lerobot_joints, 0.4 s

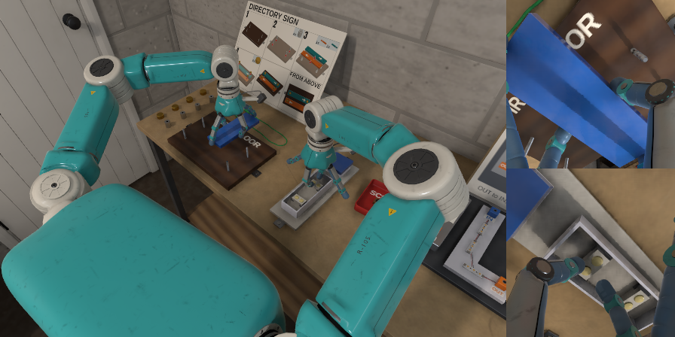R joints 118 37 -103 83 -60 73 71, 501 -76 50, 0 0 -100, -99 17 0, 19, tips 0 -16 123, 93 0 111, 0 16 124, -90 0 114. L joints 101 56 -78 89 -75 92 -46, 515 207 85, -1 0 -100, -17 -99 0, 51, tips 0 32 123, 87 0 115, 0 -33 123, -82 0 118. Torso joints 317. Base. Camera -33 -296 704, 53 43 -73, 58 -81 -5
{"right_j1.pos": 117.7, "right_j2.pos": 36.5, "right_j3.pos": -103.2, "right_j4.pos": 83.3, "right_j5.pos": -59.8, "right_j6.pos": 72.7, "right_j7.pos": 70.8, "right_grip.pos": 15, "right_thumb_x.pos": 0.0, "right_thumb_y.pos": -16.5, "right_thumb_z.pos": 123.5, "right_index_x.pos": 93.1, "right_index_y.pos": 0.0, "right_index_z.pos": 111.3, "right_middle_x.pos": 0.0, "right_middle_y.pos": 16.1, "right_middle_z.pos": 123.5, "right_ring_x.pos": -90.0, "right_ring_y.pos": 0.0, "right_ring_z.pos": 113.9, "left_j1.pos": 100.6, "left_j2.pos": 55.6, "left_j3.pos": -78.3, "left_j4.pos": 88.5, "left_j5.pos": -75.1, "left_j6.pos": 91.9, "left_j7.pos": -45.7, "left_grip.pos": 41, "left_thumb_x.pos": 0.0, "left_thumb_y.pos": 32.1, "left_thumb_z.pos": 122.8, "left_index_x.pos": 86.7, "left_index_y.pos": 0.0, "left_index_z.pos": 114.8, "left_middle_x.pos": 0.0, "left_middle_y.pos": -32.5, "left_middle_z.pos": 122.7, "left_ring_x.pos": -81.7, "left_ring_y.pos": 0.0, "left_ring_z.pos": 118.2, "t1.pos": 316.6, "forward.pos": 0.0, "left.pos": 0.0, "turn_left.pos": 0.0}

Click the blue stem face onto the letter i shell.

{"right_j1.pos": 121.0, "right_j2.pos": 41.9, "right_j3.pos": -101.9, "right_j4.pos": 85.9, "right_j5.pos": -57.7, "right_j6.pos": 76.8, "right_j7.pos": 69.3, "right_grip.pos": 14, "right_thumb_x.pos": 0.0, "right_thumb_y.pos": -15.4, "right_thumb_z.pos": 123.4, "right_index_x.pos": 95.5, "right_index_y.pos": 0.0, "right_index_z.pos": 109.3, "right_middle_x.pos": 0.0, "right_middle_y.pos": 16.4, "right_middle_z.pos": 123.6, "right_ring_x.pos": -93.8, "right_ring_y.pos": 0.0, "right_ring_z.pos": 110.2, "left_j1.pos": 104.7, "left_j2.pos": 44.3, "left_j3.pos": -79.3, "left_j4.pos": 86.6, "left_j5.pos": -73.8, "left_j6.pos": 90.5, "left_j7.pos": -35.9, "left_grip.pos": 29, "left_thumb_x.pos": 0.0, "left_thumb_y.pos": 3.7, "left_thumb_z.pos": 110.0, "left_index_x.pos": 83.4, "left_index_y.pos": 0.0, "left_index_z.pos": 116.9, "left_middle_x.pos": 0.0, "left_middle_y.pos": 5.4, "left_middle_z.pos": 101.8, "left_ring_x.pos": -78.1, "left_ring_y.pos": 0.0, "left_ring_z.pos": 120.1, "t1.pos": 316.4, "forward.pos": 0.2, "left.pos": 0.0, "turn_left.pos": 0.0}
